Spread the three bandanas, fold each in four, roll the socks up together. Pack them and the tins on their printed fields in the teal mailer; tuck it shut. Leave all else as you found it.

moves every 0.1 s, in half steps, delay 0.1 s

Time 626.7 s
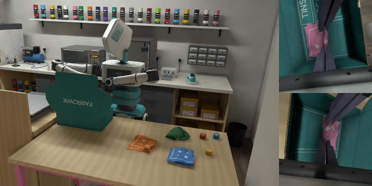C518 R419672632517588456475460412004e343596696 L437672627473596498527510596004e527590610

R515520529517498489500 L515520529516498491500
R513518527516498491500 L513518527516500491500
R514516525512498493500 L514516525514500492500
R510512520511500494500 L510512520511500494500
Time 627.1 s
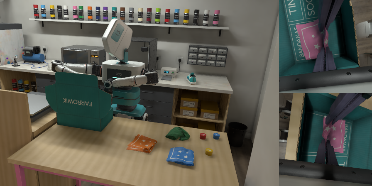C518 R423676638525591467474473407004e342598696 L440676633479597509526497596004e525593609

R507508515508500497500 L507508512508500497500
R503504508503500498500 L503504508
L501502502502500499500
hold
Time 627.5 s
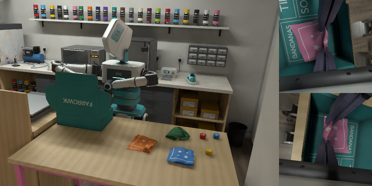C518 R424678641528592472474479406004e342599696 L442678636482597515526490596004e525595609

hold
R497504500 L500506500
R497510500 L498510501
R496516501 L497516502
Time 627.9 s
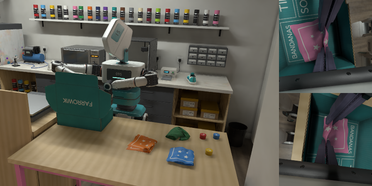C518 R424678641528592472474479406004e342599697 L442678636482597515526490596004e525596609

R497518502e500500500 L497520502e488500501
R497516502e502500499 L497518502e493502500
R496512501500498500500 L500514503502500499500
hold
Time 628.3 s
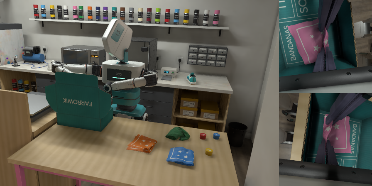C518 R423682642528592472474479406004e342600697 L441681636482597515526490596004e524596609

L501512502
hold
hold
hold
R502500499501502502514 L504516502500500497515
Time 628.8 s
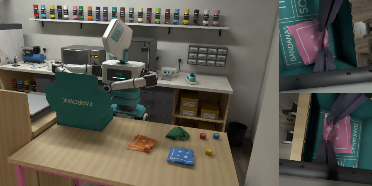C518 R423682642528592472474479406004e342600697 L441681637482597515526490596004e523597609

L505520504
hold
L500508500
hold
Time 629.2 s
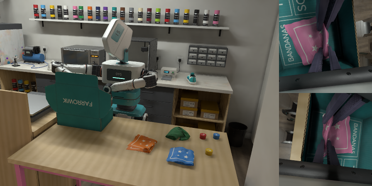C518 R423682642527592472474479406018e342600696 L441684637483597515526489596019e523598609

L500500500500500500497
R498494501 L502494499500500500509
R496486501502500499500 L502488499500500500510
R492476503 L502476499
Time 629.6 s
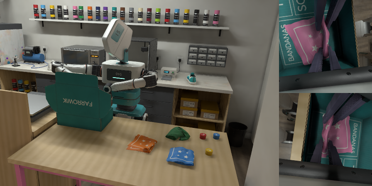C518 R423681642527592473474480406018e342600697 L442683637483597515526489596018e523597609

R490468503503500498503 L503468500500500500504
R491462502504500499500 L504462499
R490460500504500499508 L506458498498500501497
R490454497504500499500 L512452493498500504500
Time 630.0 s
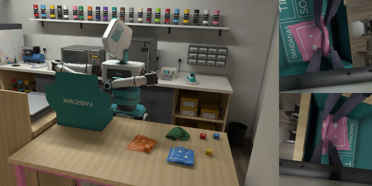C518 R421674642528593475474482405018e341598701 L442675637483597515526490596029e525594609

R491446494504500499508 L517448487496500505509
R493440490504500499500 L522442486495500506500
R493438488506500498506e506472501 L525438483494500505506
R493438488506500498500 L524436482495500506500
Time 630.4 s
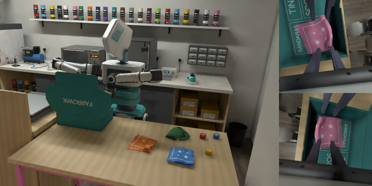C518 R419662641529593478473486405038e341594703 L446663634479597512527494596038e532589610

R493442488504500499500 L522440483495500506500
R494454492504500499500 L519454488495500504500
R495468494 L512468493497500502500
R496486495 L506484495
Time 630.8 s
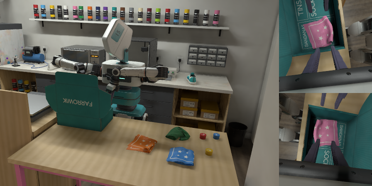C518 R417650639530593481473489404038e342589703 L451651631475596508527499596038e541584612

R499496498501500502503 L500496497500500500503
hold
R502500499500500500500
hold
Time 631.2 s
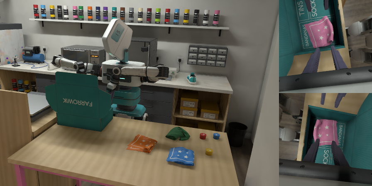C518 R417649638530594482473490404041e343588702 L451650630474596508527499596038e543583612

hold
hold
hold
L514498495499502498500e514494505
L530494487499504498510e529494508
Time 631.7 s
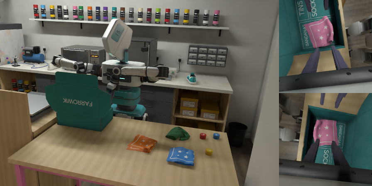C518 R417649638530594482473490404041e343588702 L452650630475596508527499596041e543583612

L551490478498508497500
R500500500 L567490472496510495510
L576488464494512495500
L584488458494516492509
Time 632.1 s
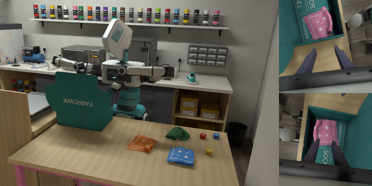C518 R417649638530594482473490404041e343589702 L464648625477597507533501594061e552583615

L586492454494518492500
L582498450494518492506
L573508444493520490500e545512519
L567516439493524490505e532510516
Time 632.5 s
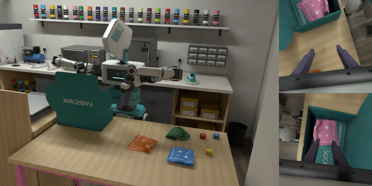C518 R417649638530594482473490404041e343589702 L482647614483598505546504589076e567587619

L562522433494528492500
L558528428492528493505
L556530425491530492500
L554530423491530492506
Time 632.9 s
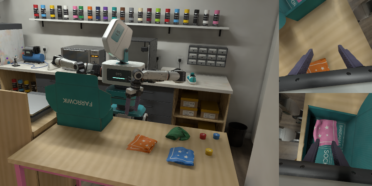C518 R417649638530594482473490404041e343589702 L495652599489599503563505577086e573591622

L553534424493530490500
L550536424494530492500
L543540424495528494500
L537544426495524494504
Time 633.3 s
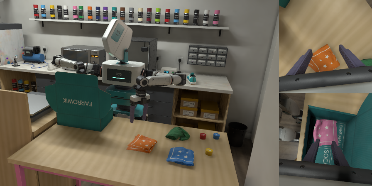C518 R417649638530594482473490404041e343589702 L507660582494600501579504561092e574596622

L529546433497522492500
L522542440498518494500e474506482
L516532455499514496500
L510520470498510497500
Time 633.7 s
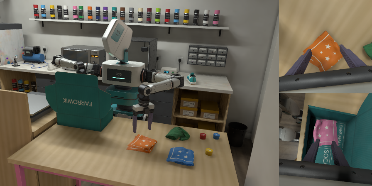C518 R417649638530594482473490404041e343589702 L513669568499600501588501548096e570599619

L505512484
hold
L500500500500500500500
hold
hold
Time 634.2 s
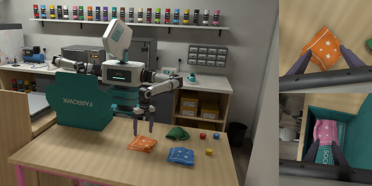C518 R417649638530594482473490404041e343589702 L514671565500600500589500545096e568600617

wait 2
L500510497
L502522493
L503532488
L503538488
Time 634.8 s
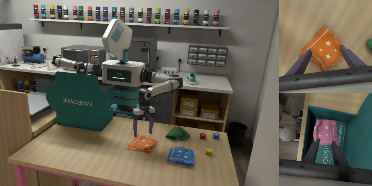C518 R417649638530594482473490404041e343589702 L514674565500600500589500545096e568601617

L503538490
L504532492
L502524496
L500520497
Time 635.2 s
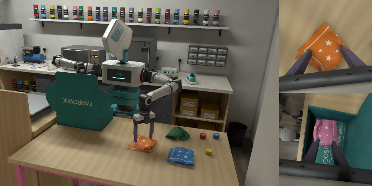C518 R417649638530594482473490404041e343589702 L515682562500600500589500545096e567604616

L500516500
L500512500
hold
hold
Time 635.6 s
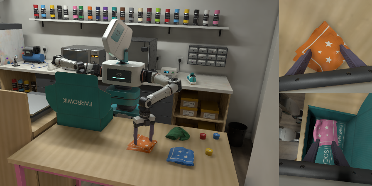C518 R417649638530594482473490404041e343589702 L515685562500600500589500545096e566606616

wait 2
L500502500
L498502504
L494502509500498500500
L490502520500496500500
L486502531500496500500
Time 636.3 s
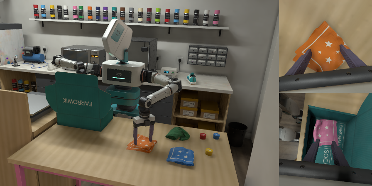C518 R417649638530594482473490404041e343589702 L514685563500600500589500545096e567606616

L481502537500496500500
L479502539502494499500
L480502540502494499500
L480504540500494500500
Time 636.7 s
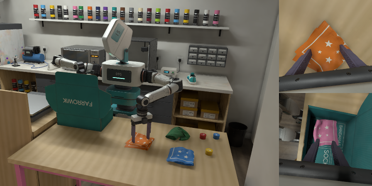C518 R417649638530594482473490404041e343589702 L511685571500600499587500549096e569605617

L480504540501494502500
L480504540503494500500
L480504540
L479504541502496499500
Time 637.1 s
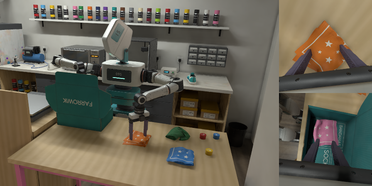C518 R417649638530594482473490404041e343589702 L506686579500600499585500553096e570605618

L479504541500494500500
L479504541501494502500
L480504540503494500500
L480504540503494500500
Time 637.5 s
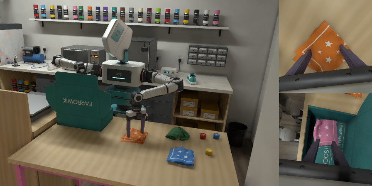C518 R417649638530594482473490404041e343589702 L502686588500600499583501556096e570605618

L479504541502494499500
L479504541502494499500
L480504540
L480504540501496502500
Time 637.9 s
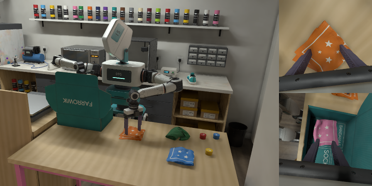C518 R417649638530594482473490404041e343589702 L498686596501600499580500560096e568605617

L484504535501496502500
L487504525503496500500
L491504517
hold
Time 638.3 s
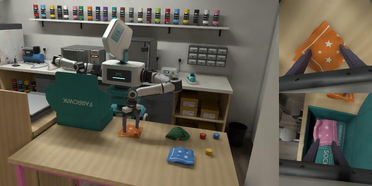C518 R417649638530594482473490404041e343589702 L494686603500600499578500562096e567605616

hold
hold
R506498498 L501496502
R516494495499500498506 L503486500500498500497
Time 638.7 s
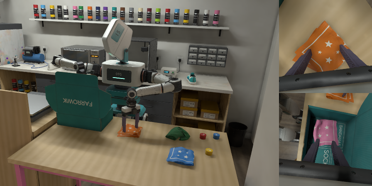C518 R417649638530594482473490404041e343589702 L494685604500600500578500562096e567605616

R530492493 L506476501500494500500
R540492492499498496509 L510468500501490502492
R550492490e518478464 L514466502502486503500
R557494486500500497503e525474453 L517466502502480506494
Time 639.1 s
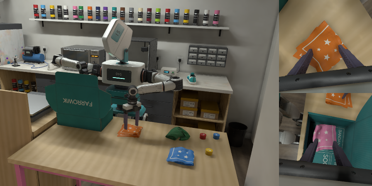C518 R425647637532593481474490404050e344587698 L495680605499600500574500567088e569603617

R562498483500500497500e530474450 L522472503503476508500
R565500480499500496500 L527476502503474510493
R567500482499500496500 L526478505503472510500
R567502482500500497505 L526478505503472510494
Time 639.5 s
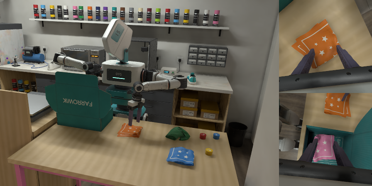C518 R439647633534592482473491404053e351581686 L500674605492600501561504579075e577602623

R568502481500500497500 L528478504503472510500
R570502479501498494503 L530480503503472510494
R568504481 L526482505504472509500
R565508480500500497500e550488454 L524484505504474509497
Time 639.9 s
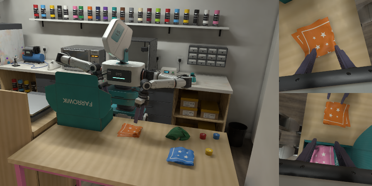C518 R454647628536592483474492404061e361578674 L507669606484599501541506591063e587603631

R563514480500500497500e550490457 L518490504503480508500
R561520478 L513498507501486504500
R559532478 L507508510501492502500
R557540479500500497503 L503514510501496502500
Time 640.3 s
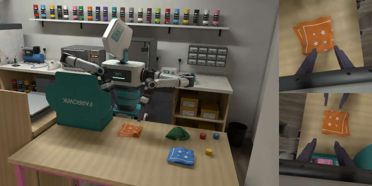C518 R468651624537591483474493404061e372577663 L510667608479598500528506596060e593604638

R555542480 L500518510
R550542480 L499520508
R544544482 L499520508
R538546484 L499520508
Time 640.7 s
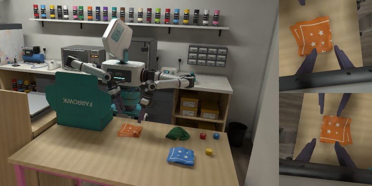C518 R480661619538591484474494404064e384581654 L510671610479598500527506596060e594605639

R527548489 L499520506
R516548495500500500500e525516486 L500520503
R508542497 L498518501
R503538498 L500516500
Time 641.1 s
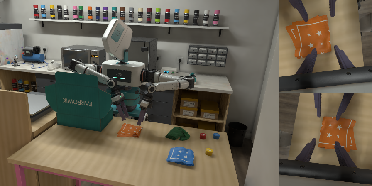C518 R485671617538591484474494404064e391585650 L510676611479598500527506596060e594606639

R500530500 L500512500
R500520500 L500508500
hold
R500502500
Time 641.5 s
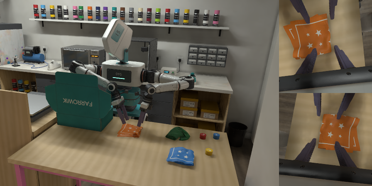C518 R485677617538591484474494404064e392588648 L510678611479598500527506596060e594607639

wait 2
R500504500 L500504500
R500510500 L500510500
R500518500 L500516500
R500522500 L500520500
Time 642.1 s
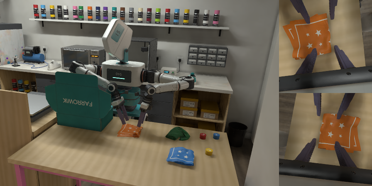C518 R485678617538591484474494404064e392589648 L510679611479598500527506596060e594607639

R500522500500502500500 L502522499
R499522498 L502520499
R500518500 L500516500498498501500
R500512500 L500512500e502498499
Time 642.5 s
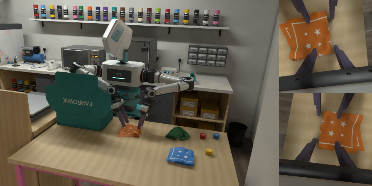C518 R485683617538591484473494404064e393591647 L510684611479598500527506596060e594609639

R500506500 L500506500500500500500e499496498
Le499498498
hold
hold
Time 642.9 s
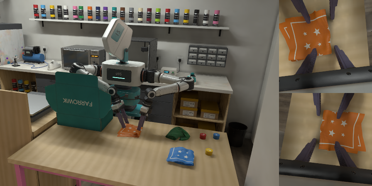C518 R485684617538591483473494404064e394592647 L510685611478598500526506596060e594608639

R500504500
R500506500501500502500 L500502500
L500506500
L500508500
R499506498498498501491 L500508497498500501490
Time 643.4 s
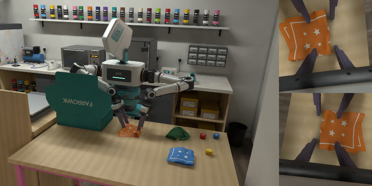C518 R485685617537591483473494404064e394592647 L510685611478598500526506596060e594608639

R498506494 L498508494
R497506490497500502482 L498506491496500501482
R495506486494500502500 L495504481490500503500
R494506482494500502473 L495504484492500503491
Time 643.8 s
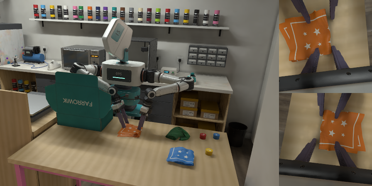C518 R485685617537591482474492404052e394592647 L510685611479598499526507596043e594608639

R495504484494502502500 L495504481492500503500
R496504485494502502490 L496504485492500503492
R496504485494500502500 L495504484491500504500
R496504488496500501492 L495502486492500503490
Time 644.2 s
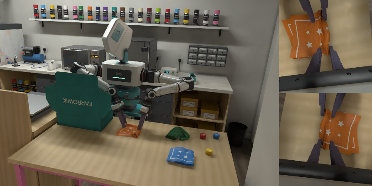C518 R484684614536591478474487404027e395591647 L510685609477597495526511596027e594609639

R497504487496500501500 L494502482491500502500
R496504488496500501490 L496502488494500502493
R496504488494500502500 L497502490494500502500
R496506491497500502495 L500502493496500501494
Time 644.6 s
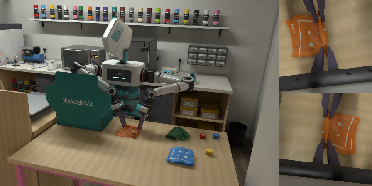C518 R484684611536590475474483405011e395590647 L509685606476597490526516595011e594609639

R496506495500500503495 L500504497498500501494
L502508499
hold
hold
R496510501 L503506500502500499490
